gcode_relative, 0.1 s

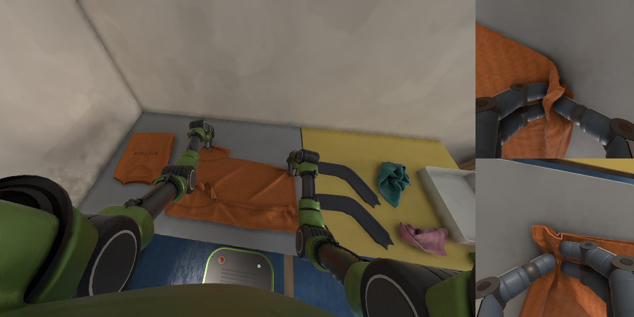R 616 -221 15, -4 -1 -100, -97 -25 4, 4, tips 0 -8 138, 12 13 142, -12 13 142. L 732 277 14, -4 1 -100, 98 -18 -4, 4, tips 0 7 137, 12 -14 142, -12 -14 142. Base. Head 8 56. Camera 106 10 853, 55 8 -83, 14 -99 0

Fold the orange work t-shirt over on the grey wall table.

T1 G91 G1 X-0.8 Y0.0 Z-0.2 A0.0 B0.0 C0.0 S0.0
T1 M100 (thumb) 0.0 -3.7 2.5
T1 M100 (index) 0.0 2.6 1.9
T1 M100 (middle) 0.0 2.4 1.7
T2 G91 G1 X-1.0 Y-0.1 Z0.2 A0.0 B0.0 C0.0 S0.0
T2 M100 (thumb) 0.0 3.9 2.2
T2 M100 (index) 0.0 -2.9 2.0
T2 M100 (middle) 0.0 -2.9 1.2
